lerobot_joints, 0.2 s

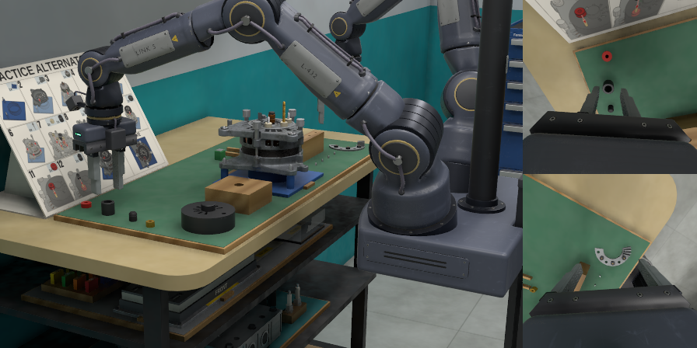R joints -18 16 -36 111 -13 52 50, 389 -324 87, -1 0 -100, -85 -52 1, 104. L joints 6 45 -9 62 -14 69 -27, 591 347 68, 0 0 -100, -32 -95 0, 38. Torso joints 498. Base. Camera -387 1596 547, 44 -85 -28, -89 -46 1
{"right_j1.pos": -18.4, "right_j2.pos": 15.6, "right_j3.pos": -36.4, "right_j4.pos": 110.7, "right_j5.pos": -13.0, "right_j6.pos": 51.7, "right_j7.pos": 49.5, "right_grip.pos": 95, "left_j1.pos": 6.1, "left_j2.pos": 45.4, "left_j3.pos": -9.5, "left_j4.pos": 62.1, "left_j5.pos": -13.7, "left_j6.pos": 68.8, "left_j7.pos": -26.6, "left_grip.pos": 35, "t1.pos": 498.4, "forward.pos": 0.0, "left.pos": 0.0, "turn_left.pos": 0.0}

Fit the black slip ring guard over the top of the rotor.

{"right_j1.pos": -14.9, "right_j2.pos": 18.4, "right_j3.pos": -36.8, "right_j4.pos": 111.4, "right_j5.pos": -10.9, "right_j6.pos": 47.3, "right_j7.pos": 48.2, "right_grip.pos": 95, "left_j1.pos": 6.1, "left_j2.pos": 45.3, "left_j3.pos": -9.5, "left_j4.pos": 62.1, "left_j5.pos": -13.7, "left_j6.pos": 68.8, "left_j7.pos": -26.6, "left_grip.pos": 35, "t1.pos": 498.4, "forward.pos": 0.0, "left.pos": 0.0, "turn_left.pos": 0.0}
